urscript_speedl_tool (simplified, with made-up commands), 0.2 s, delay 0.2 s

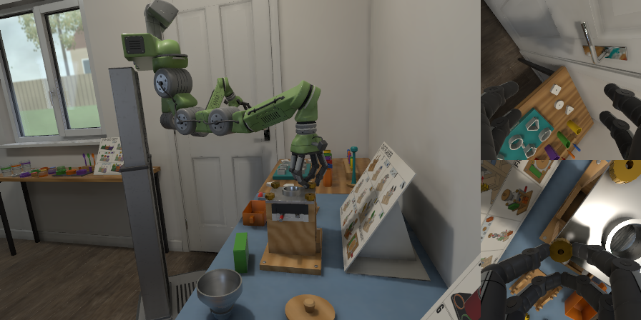R 184 273 864, 1 100 0, -93 1 -37, 19, tips 19 -17 145, 18 18 145, -18 5 141, -18 -5 141. L 12 138 1912, 44 81 39, 60 -59 54, 98, tips 19 57 147, 18 -57 147, -18 -57 147, -18 57 147. Base. Camera 466, -2 21 98, 100 8 0

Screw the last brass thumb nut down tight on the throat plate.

right: speedl(in_tool([0.006, -0.033, 0.005, -0.01, 0.01, 1.89]), a=5)
right: rq_move(248)
right: set_thumb([-0.001, -0.019, 0.006])
right: set_index([0.000, 0.022, 0.012])
right: set_middle([0.000, 0.022, 0.009])
right: set_ring([0.000, -0.020, 0.012])
left: speedl(in_tool([0.000, 0.000, 0.000, 0.00, 0.00, 0.00]), a=5)
left: rq_move(57)
left: set_thumb([0.000, 0.000, 0.000])
left: set_index([0.000, 0.000, 0.000])
left: set_middle([0.000, 0.000, 0.000])
left: set_ring([0.000, 0.000, 0.000])
set_base([0.000, 0.000, 0.00])
